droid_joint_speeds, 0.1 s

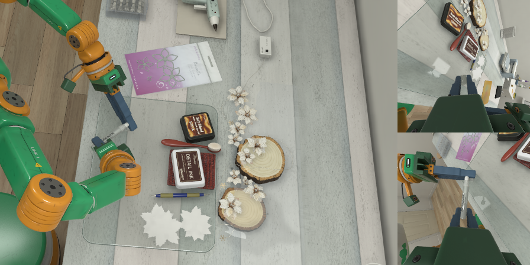R joints 50 116 -83 119 150 -51 -28, 240 -246 132, 25 68 -69, 1 -71 -70, 14. L joints 78 -11 -97 69 -89 37 -105, 335 -236 111, 1 -71 -71, 0 -71 71, 13. Torso joints 753. Camera -180 -776 1358, 43 29 -86, 72 -68 13

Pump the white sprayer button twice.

[0.00, 0.00, 0.00, 0.00, 0.00, 0.00, 0.00, 1.00, 0.03, 0.03, -0.01, 0.08, -0.03, -0.01, 0.08, 1.00, 0.000]
